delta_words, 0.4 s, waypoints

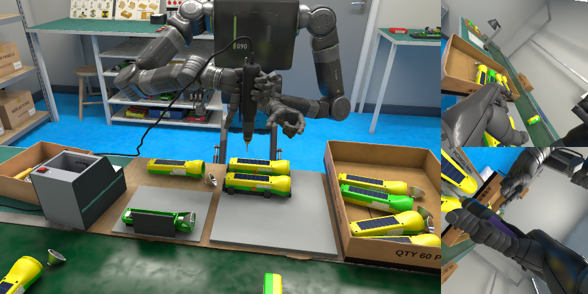R 116 295 743, 52 5 -85, 84 10 53, 13, tips 123 6 25, 20 37 83, 5 31 82, -13 38 82, -27 34 81. L 187 414 834, -39 5 -92, -92 -1 39, 51, tips 15 -2 124, 15 -92 125, 6 -43 73, -9 -40 62, -22 -39 57. Camera 1322, 0 50 87, 100 -1 0

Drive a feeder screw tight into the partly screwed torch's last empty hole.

R left 172 up 20 away 12 cw 14 close 2t500500500i500499494m500498495r500501495l499498495 L right 5 up 5 away 38 ccw 1 open 3t500503500i500498500m500500501r500500503l500500503
